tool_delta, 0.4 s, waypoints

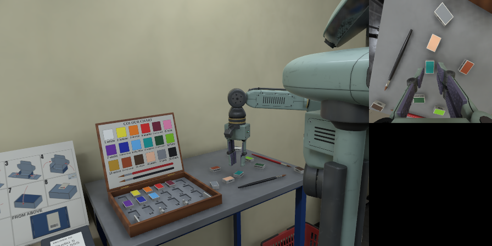R 187 356 949, 0 100 0, -80 0 61, 30. Base. Camera 422, -1 20 98, 100 6 0

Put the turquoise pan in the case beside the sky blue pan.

R495498512500499501500 B500500500
